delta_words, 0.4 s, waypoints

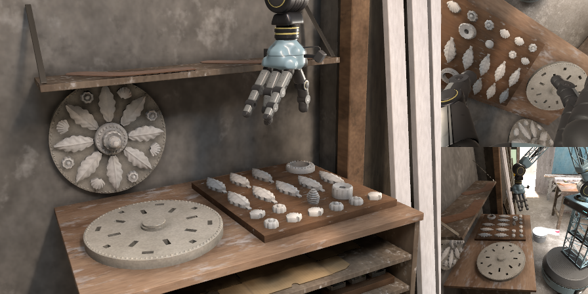R 156 234 1178, -1 100 2, -65 0 -76, 138, tips 0 -82 176, 30 124 157, 0 79 179, -30 124 157. Base. Camera 541, -1 27 96, 100 5 0

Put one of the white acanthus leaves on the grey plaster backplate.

R left 37 down 37 away 43 tipaway 2 cw 4 tipleft 2 close 27t500512500i500501500m500482499r500501500 B500500500
